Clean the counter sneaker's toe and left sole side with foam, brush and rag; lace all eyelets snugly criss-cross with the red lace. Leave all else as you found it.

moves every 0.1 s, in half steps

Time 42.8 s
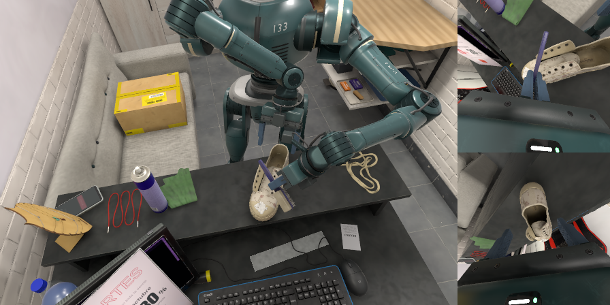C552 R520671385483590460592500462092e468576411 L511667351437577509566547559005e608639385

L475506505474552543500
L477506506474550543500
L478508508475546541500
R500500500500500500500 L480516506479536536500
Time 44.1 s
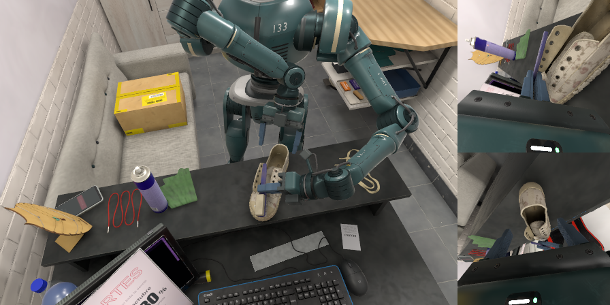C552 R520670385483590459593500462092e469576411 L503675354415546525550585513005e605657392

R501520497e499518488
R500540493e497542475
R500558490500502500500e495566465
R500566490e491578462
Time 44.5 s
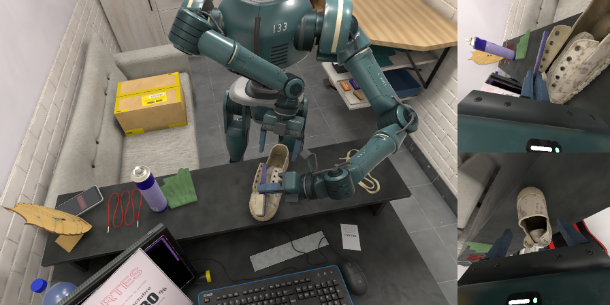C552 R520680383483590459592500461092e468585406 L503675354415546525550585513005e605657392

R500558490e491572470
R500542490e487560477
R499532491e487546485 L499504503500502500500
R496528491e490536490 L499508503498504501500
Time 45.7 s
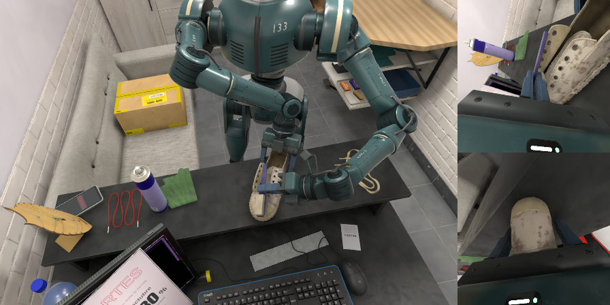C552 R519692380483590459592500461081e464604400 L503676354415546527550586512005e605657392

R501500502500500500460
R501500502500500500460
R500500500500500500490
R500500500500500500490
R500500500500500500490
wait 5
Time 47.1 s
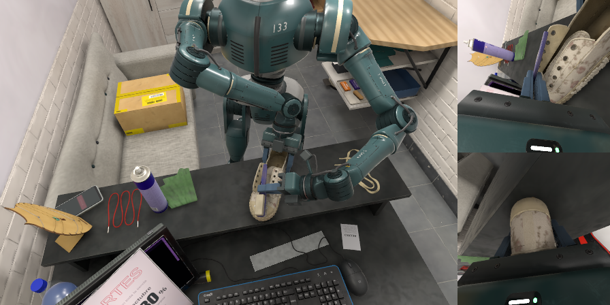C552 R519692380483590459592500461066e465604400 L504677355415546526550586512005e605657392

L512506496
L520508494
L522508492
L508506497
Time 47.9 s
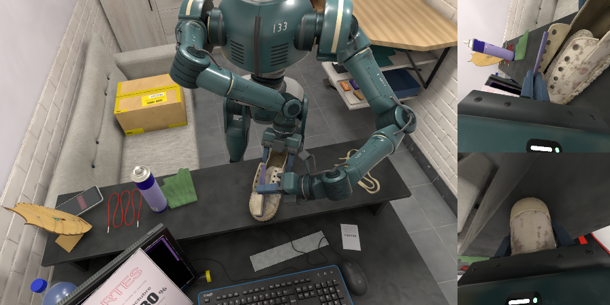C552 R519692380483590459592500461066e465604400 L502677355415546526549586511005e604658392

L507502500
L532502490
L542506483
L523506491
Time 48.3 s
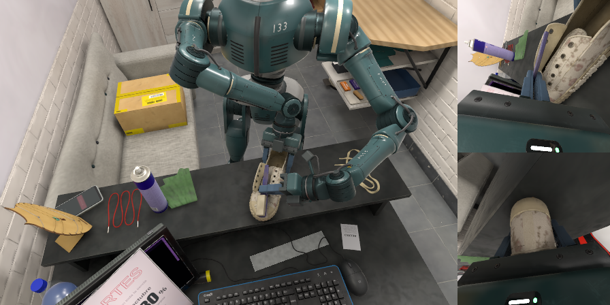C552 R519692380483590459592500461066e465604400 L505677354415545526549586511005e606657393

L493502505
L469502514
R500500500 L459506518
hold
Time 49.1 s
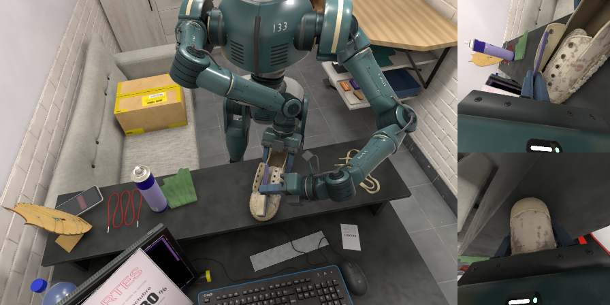C552 R519692380483590459592500461066e465604400 L506677354415545526549586511005e605657393

L492502503
L469502514
L459506518
L476506512
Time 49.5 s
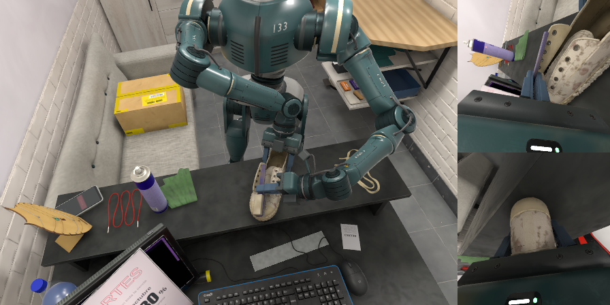C552 R519692380483590459592500461066e465604400 L501677355415546526550586511005e604658393

L507502500
L531502488
L542506483
L523506491
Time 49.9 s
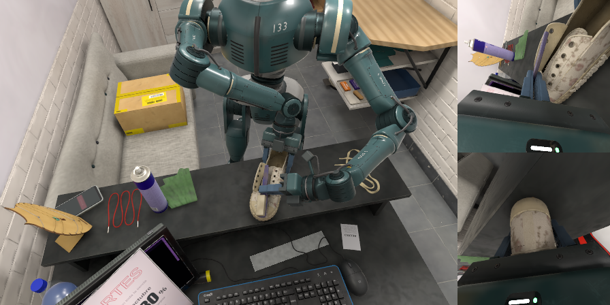C552 R519692380483590459592500462066e465604400 L504677354415545526549586511005e605658393

L493502505
L469502514
L459506518
L476506512
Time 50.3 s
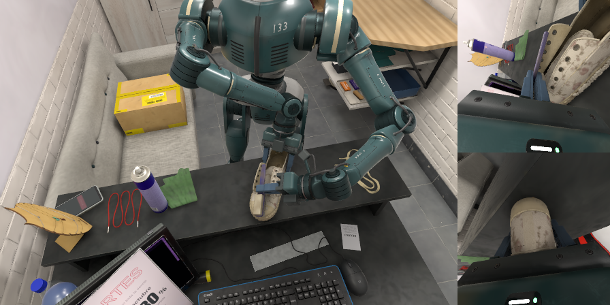C552 R519692380483590459592500461066e465604400 L501677355415546526550586511005e604658393

L507502500
L522500492
L517502493
L506502498
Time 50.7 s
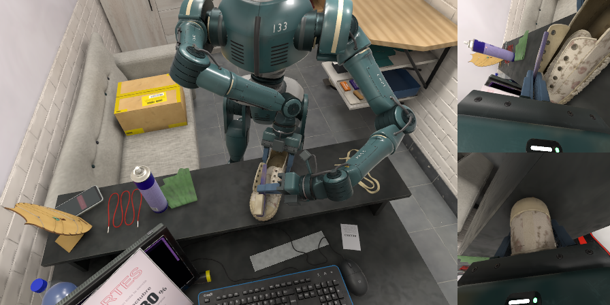C552 R519692380483590459592500461066e465604400 L503677355415545526549586511005e604658393

hold
hold
R499500498500502500526
hold
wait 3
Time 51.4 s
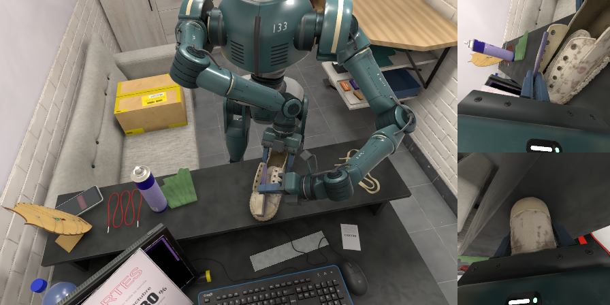C552 R519692380483590459592500461072e465604400 L503677355415545526550586511005e604658393

hold
hold
hold
hold
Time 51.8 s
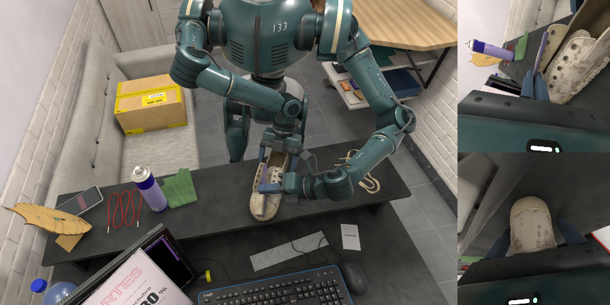C552 R519692380482590459592500461092e465604400 L503677355415545526550586511005e604658393

hold
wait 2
R501488502 L502492499501500494500
R503464505 L505472497499500488500
R503436508 L496458498495498475500
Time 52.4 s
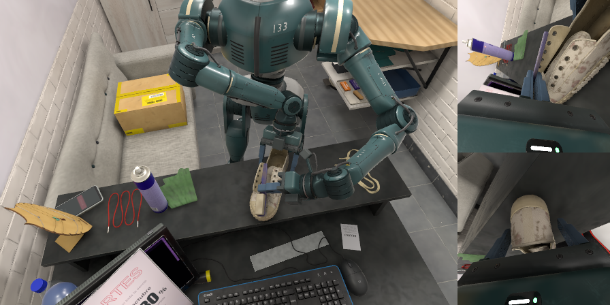C552 R519691380483590459592500461092e464602400 L504676354416548527552585512005e605656392

R502412510 L476464507493496454500
R482416520503498498460 L458478512491494441500
R451438534509496496460 L449486514490492436500
R423464546514496495463 L441496514488488438500
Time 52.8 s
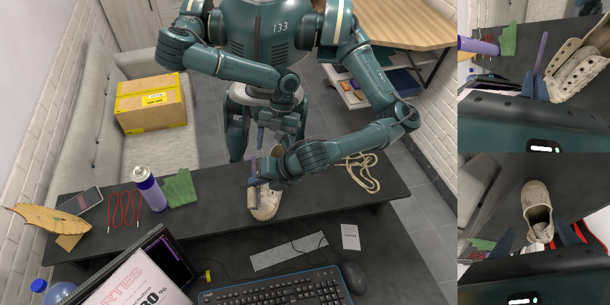C552 R517674384484590461592500462083e455592403 L498670356437575520578562509005e594642380

R409482551515494497500 L433504515488484438500
R406494553517494496500 L428512518488484438500
R406496553517494496500 L426520520488484440500
R403496550517494496500 L432538518490486451500
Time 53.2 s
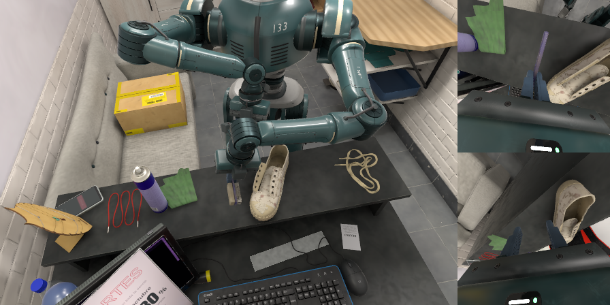C552 R498670395489595470594500466050e431589409 L484671360477597507596522515005e565630373

R401496547517494496500 L445564516492490467500
R400496535517496496500e384506575 L462576512494494480500
R398498522515496497500e392508587 L477570509496498491500
R396498504512496496500 L485554506
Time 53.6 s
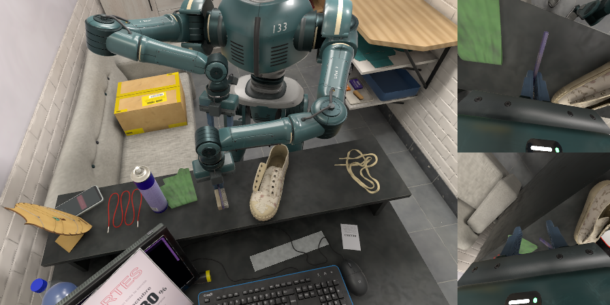C552 R474669404494598483596501470050e406591425 L473686363500600500598500521005e547632377

R394498488510496498500 L492540503500500500500
R395498475509498499500 L498528501
R396498472507498500500 L501526502
R397498471507498500500 L500520500
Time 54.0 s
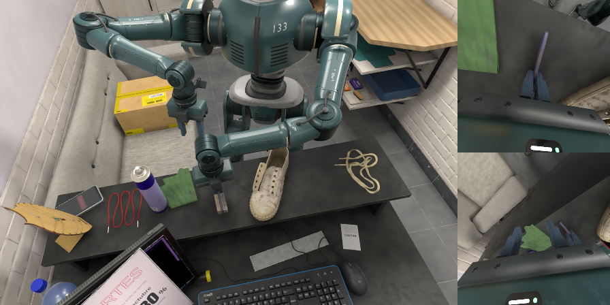C552 R451668401497599489596500473050e390598445 L472693363500600500598500521005e546636378

R396500470507496500500
R396500470507496500500e478518552 L500502500500500500531
R395500471509496499500e484514543
R399498470506496498500e491514528
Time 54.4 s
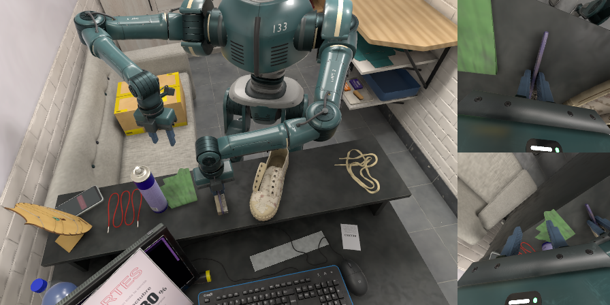C552 R429668395499600495597500475050e385603457 L472695363500600500598500522019e546636378

R400498472507498500500e494508519
R415498476507498500500 L497490499
R439498482504498499500 L500470500
R463500489 L501444502500500500540
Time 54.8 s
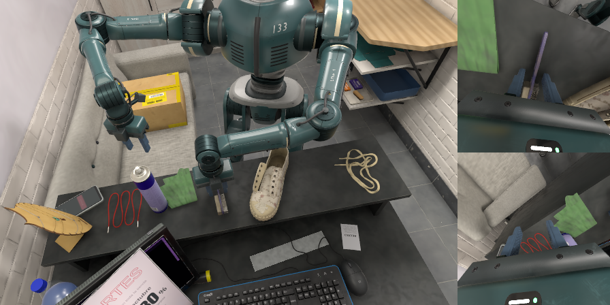C552 R412668390501600500597499477050e384604460 L472693363500600500598500522036e546635378

R485500496 L503422505500500500540
L507418514502500499540
L514422527502500499540
L516434530500500500532
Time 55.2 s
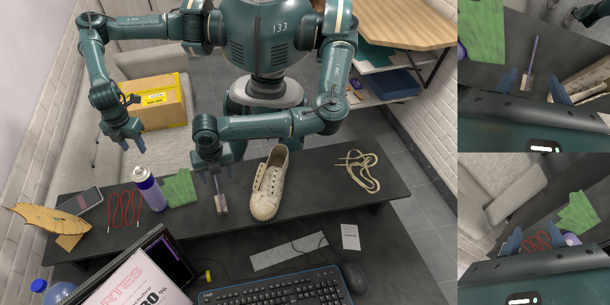C552 R409668389500600500597500477050e384604460 L473675367501600500598499521069e548627375

L514454524
L509474516
R500500500
hold
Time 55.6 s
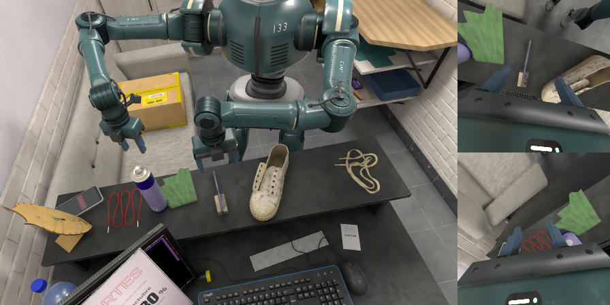C552 R409668389500600500597500477050e384604460 L476668370500600500598500521092e550624375

hold
L500500500
hold
B498504501
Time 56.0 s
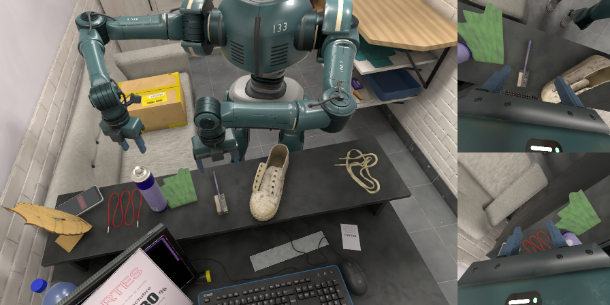C552 R409668389500600500597500477050e384604460 L476668370501600500598499521092e550624375

B496510502
B493517503
B490523503
B488529504
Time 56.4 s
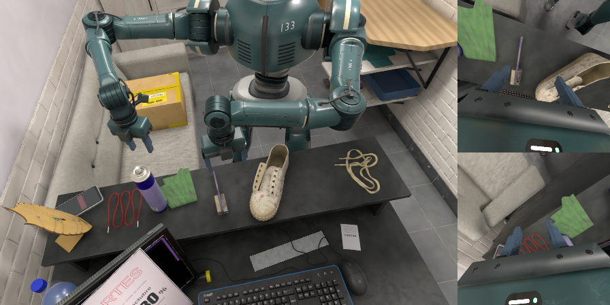C552 R416668390500600500597500478050e391604460 L483668371501600500598499522092e558624376

B486532505
B486534506
B486534506
B486532505
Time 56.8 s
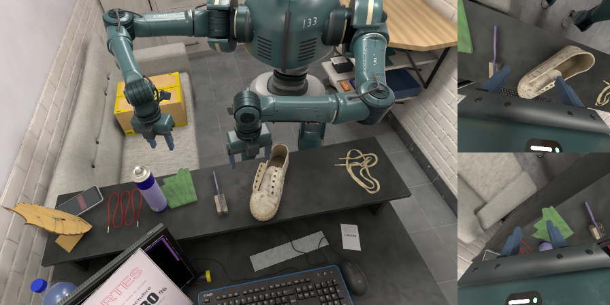C552 R431668391500600500598500479050e406604461 L498668373501600500597499524092e575624379

B487529505
B489525504
B492520503
B494514502
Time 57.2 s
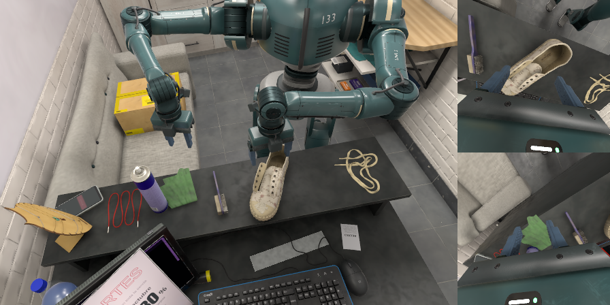C552 R447668392500600500598500480050e419604461 L514668375500600500597500525092e588624382

hold
hold
hold
hold
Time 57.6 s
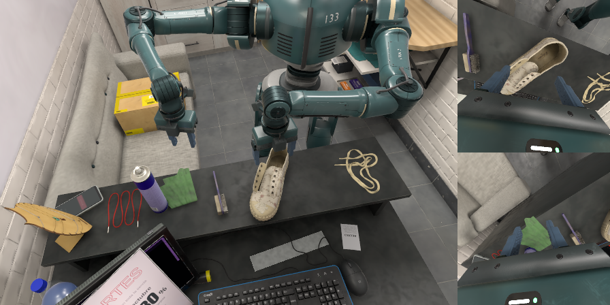C552 R448668392500600500598500481050e420604462 L515668376501600500597499525092e590624383

hold
hold
hold
L505506507488514501500
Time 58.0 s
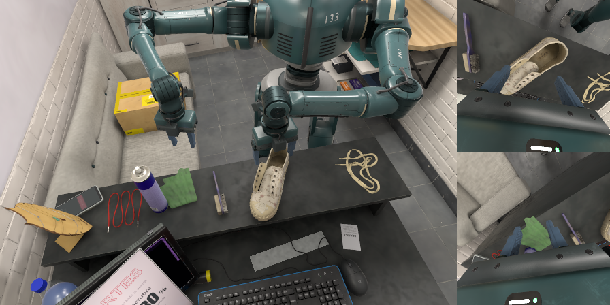C552 R448668392500600500598500481050e420604462 L515668376501600500597499525092e590624383

L510510515477530502500
L514514520470542502500
R499502498500502500500 L512514521468546503500
R495514486500508500500 L512514521467546501500
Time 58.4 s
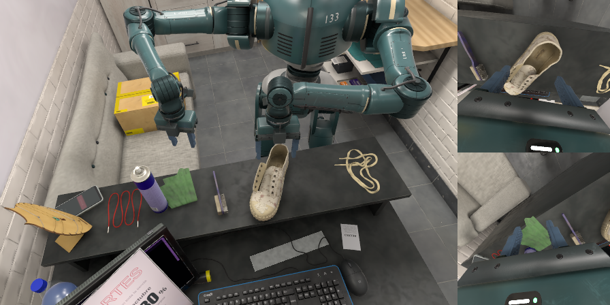C552 R448668392500600500598500480050e420605462 L518671379496598480600503497092e595623382

R491526472500518500500 L512516524467546501500
R487536460500526500500 L509530520468544503500
R484542453500530500500 L506544513472538502500
R482546449500532500500 L502558503484522501500
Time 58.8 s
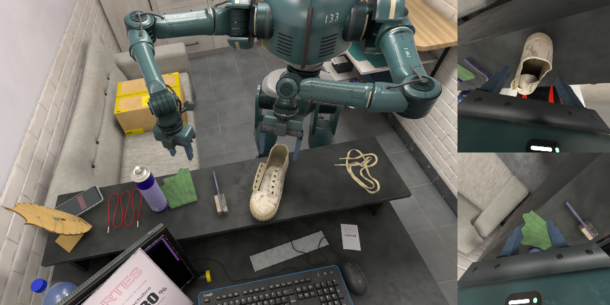C552 R445675384500600500593500463050e422606454 L520677383485590460594500465092e600624381

R482546449500532500500 L498566494
R484546455500530500500 L496556488500500500500
R487544460498524501500 L495540489
R492540474498516501500 L496530491
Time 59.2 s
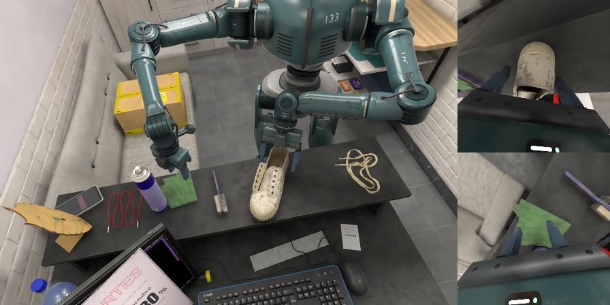C552 R442685374501600500583500444050e426609445 L519689381483589459593500462092e600629382

R495538489 L496526491500500500460
R499536498 L498514494500500500460
R500530500e504504492 L499504498500500500460
R500518500 L500502500500500500460
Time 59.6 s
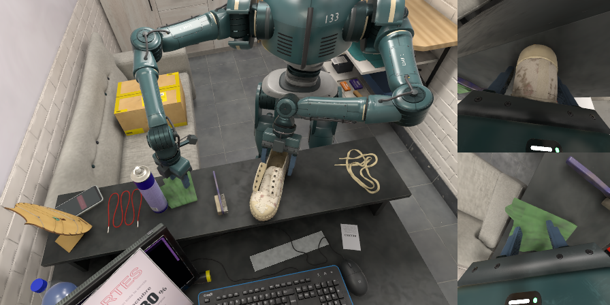C552 R441692373500600500581500442050e427612442 L519692380483589459592500462078e600631382

L500502500500500500460
L502502499499500498460
L502502499499500498490
L502502499499500498490
L502502499500500500490
hold
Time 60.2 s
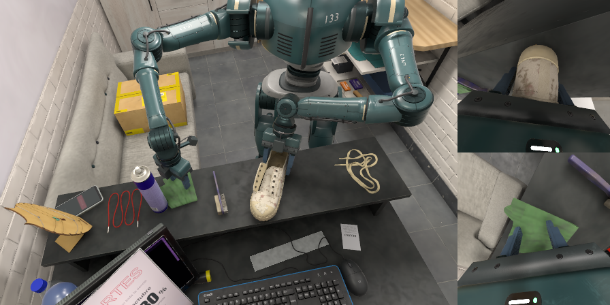C552 R441693373500600500581500442050e427611442 L519692380483589459592500461066e600631382

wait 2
R499502498
R500504500
R500504500
R500504500
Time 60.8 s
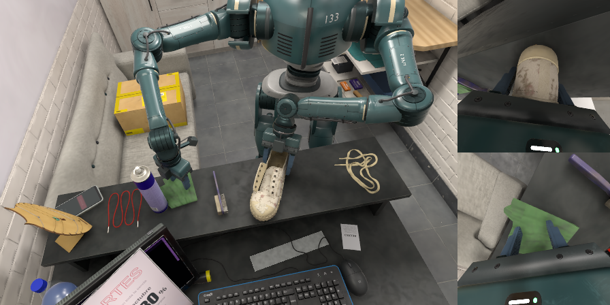C552 R441694373500600500581500442050e427612442 L519692380483589459592500461066e600631382

R500504500
R500504500500502500490
R500504500500502500490
R500504500500500500490
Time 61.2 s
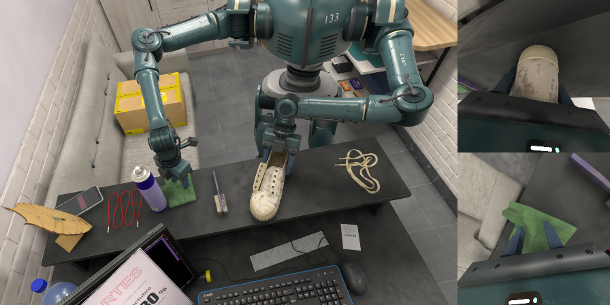C552 R441694373500600499581499441040e427612442 L519692380482589459592500461066e600631382

R500504500501500502490
R500504500501500502490
R498504501500500500490
R498504501500500500490
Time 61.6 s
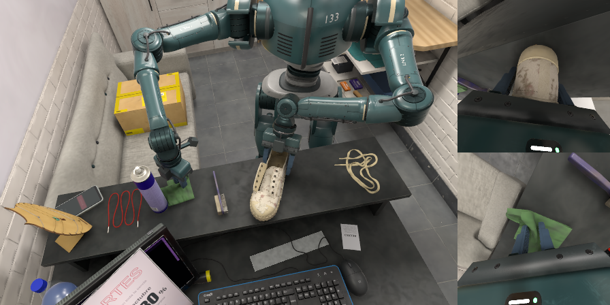C552 R441694373500600499581499441021e427612441 L519692380482589459592500461066e600631382

R498504501502500499490
R498504501503500501491
R498504501501500502494
R500504500500500500495
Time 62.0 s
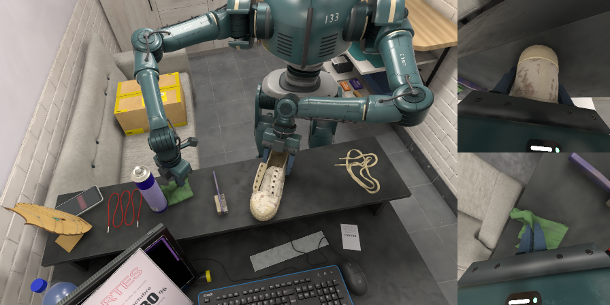C552 R441694373500600500581500441005e427612441 L519692380482589459592500461066e600631382

hold
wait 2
R499506503501500502490
hold
R500504500
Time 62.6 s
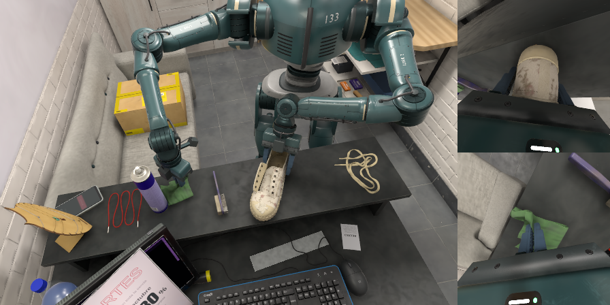C552 R441694373500600500581500441004e427612441 L519692380482589459592500461066e600631382

hold
hold
hold
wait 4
R499482503
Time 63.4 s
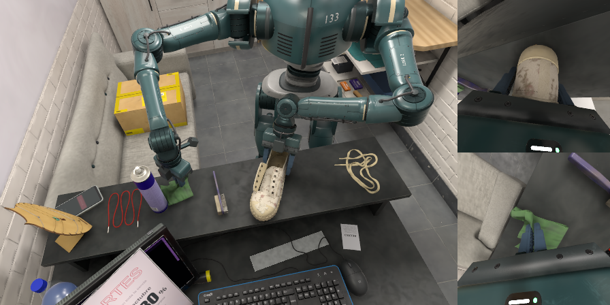C552 R441694373500600500581500441004e428612441 L519692380482589459592500461066e600631382

R501454504 L503500501
R501426504 L515490504499496498500
R506410505 L532482507499494498500
R524406500500496500500 L545482513498492501500
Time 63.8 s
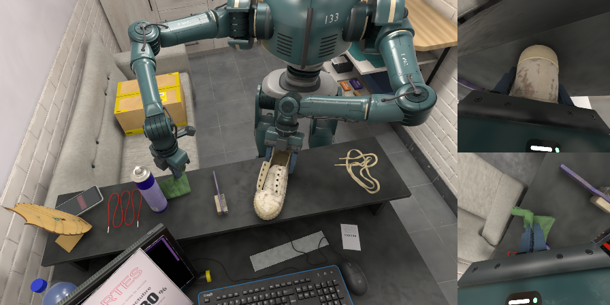C552 R442680374500600500581500441004e426607445 L522691381484590459593499464066e602630382

R550418492500494500500e512464492 L554490518499492503500
R574448480502492499500e524468468 L556496517500492500500
R591478473502490499500e535478452 L550502512500492500500
R598492469500488500500 L530512508
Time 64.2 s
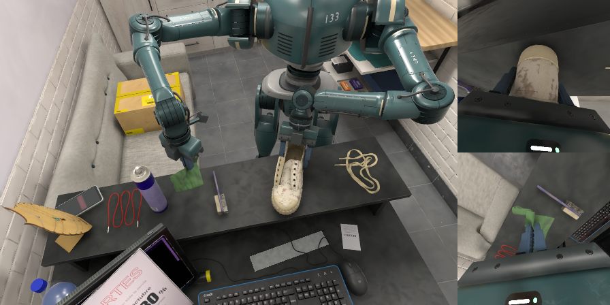C552 R456668370500600500584500446004e431600439 L534690385486590458595500469066e611629382

R599496468500488500500 L512516504
R600496469500488500500 L501510502497500499500
R600496469499490498500
R602496468499490498500
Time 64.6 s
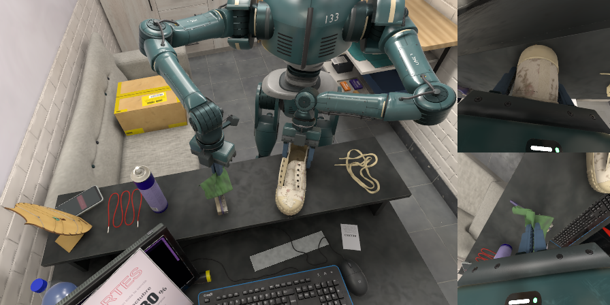C552 R478667363500600500588500453004e441599427 L535692385487589457595500470066e612631382

R599498468500488500500e566492447 L500500500
R600502469500488500500
R600508469499488498500
R597522472499488498500
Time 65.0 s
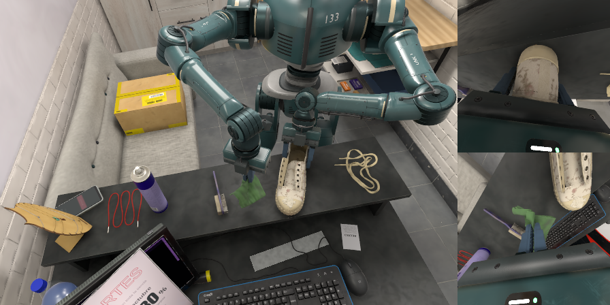C552 R500667356500600500592500461004e456599416 L535692385486589457595500470066e612631382

R595532473500488500500
R589536475500490500500
R583538476497490499500
R565538482497492499500
